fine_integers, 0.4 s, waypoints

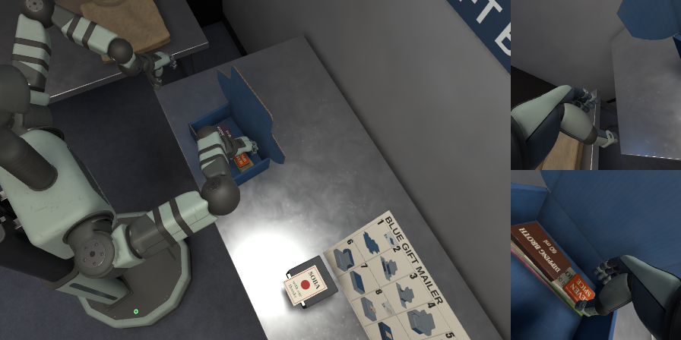R 556 -69 882, 0 -1 -100, 100 -5 0, 53, tips 12 7 104, 18 72 105, 3 72 105, -11 72 102. L 501 291 956, 9 4 -100, -93 -36 -10, 59, tips 13 -3 105, 18 -75 105, 3 -75 105, -10 -76 102. Base. Camera 221 -534 2097, 26 29 -92, 81 -59 4
55566,-6941,88206,22683,21661,-70,5280,1221,663,10435,1775,7205,10493,324,7202,10490,-1085,7157,10196,50120,29056,95634,-25207,17278,-693,5904,1265,-318,10477,1790,-7468,10537,344,-7496,10507,-991,-7607,10210,0,0,0

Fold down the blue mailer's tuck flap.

50616,-8340,92715,19366,23747,3174,5266,1228,673,10438,1778,7213,10496,321,7256,10492,-1081,7161,10196,51367,20393,100028,-20850,19975,-3129,5906,1275,-245,10470,1781,-7477,10532,349,-7558,10504,-992,-7602,10214,0,2,3
